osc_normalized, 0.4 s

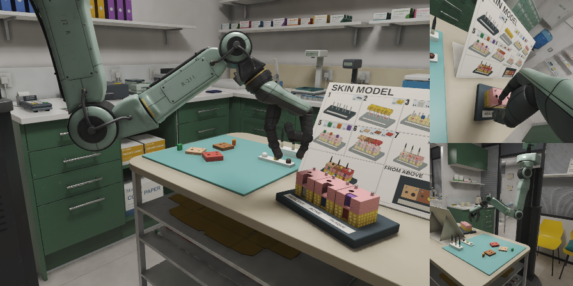R 430 -324 127, -10 -13 -99, 64 -77 4, 16, tips 19 32 149, 20 81 150, 8 53 89, -13 48 80. Base. Camera -218 -681 347, 71 65 -27, 67 -74 1

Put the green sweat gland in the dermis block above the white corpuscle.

[0.061, 0.352, -0.013, 0.015, -0.013, 0.449, 0.72, 0.000, 0.000, 0.000, 0.000, 0.000, 0.000, 0.000, 0.000, 0.000, 0.000, 0.000, 0.000, 0.000, 0.000, 0.000]
